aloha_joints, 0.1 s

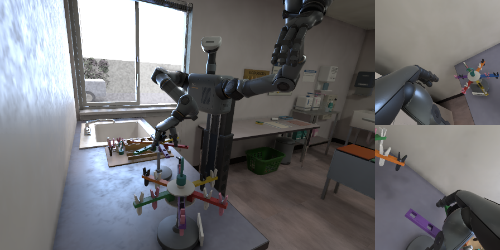R joints 102 6 -98 81 65 -82 119, 552 187 202, 5 -3 -100, 95 -30 5, 70, tips 17 -12 122, 29 105 124, 6 43 78, -13 40 66. L joints 30 101 17 74 94 -101 -5, 441 606 580, 0 0 -100, -100 0 0, 96, tips 17 13 122, 29 -106 123, 6 -107 125, -18 -107 121. Torso joints 770. Base. Camera 1023 818 535, -67 -69 -28, -73 68 6
[0.521, 1.757, 0.305, 1.290, 1.648, -1.759, -0.096, 1.00, 0.017, 0.013, 0.122, 0.029, -0.106, 0.123, 0.006, -0.107, 0.125, -0.018, -0.107, 0.121, 1.779, 0.111, -1.709, 1.419, 1.139, -1.434, 2.080, 0.73, 0.017, -0.012, 0.122, 0.029, 0.105, 0.124, 0.006, 0.043, 0.078, -0.013, 0.040, 0.066, 0.770, 0.000, 0.000, 0.000]

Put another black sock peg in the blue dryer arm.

[0.521, 1.757, 0.304, 1.290, 1.648, -1.759, -0.096, 1.00, 0.017, 0.013, 0.122, 0.029, -0.106, 0.123, 0.006, -0.107, 0.125, -0.018, -0.107, 0.121, 1.780, 0.112, -1.708, 1.421, 1.138, -1.432, 2.077, 0.71, 0.017, -0.008, 0.123, 0.029, 0.105, 0.124, 0.006, 0.043, 0.076, -0.013, 0.041, 0.066, 0.770, 0.000, 0.000, 0.000]
